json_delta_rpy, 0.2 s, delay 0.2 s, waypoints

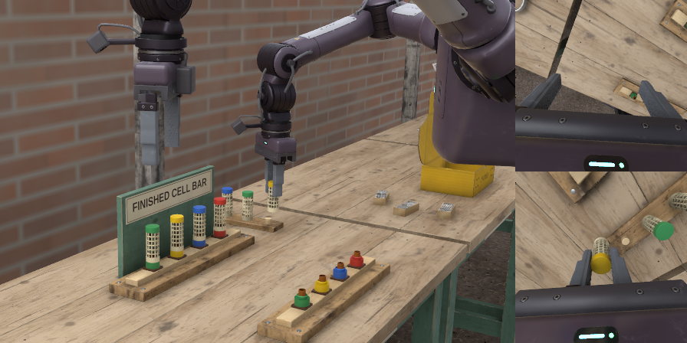R 444 -333 106, 0 0 -100, 55 -84 0, 24. L 538 279 323, 0 0 -100, 0 -100 0, 110. Base. Camera 269 1312 549, 12 -96 -24, -99 -13 2

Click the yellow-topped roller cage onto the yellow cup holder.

{"right": {"position": {"x": -32.7, "y": 98.0, "z": 12.3}, "rotation": {"roll": -0.4, "pitch": 0.4, "yaw": 3.5}, "grip": 0.00}, "left": {"position": {"x": 0.5, "y": 0.9, "z": -0.6}, "rotation": {"roll": -0.1, "pitch": 0.0, "yaw": 0.0}}, "base": {"forward": -0.2, "left": -0.1, "turn_left": 0.0}}
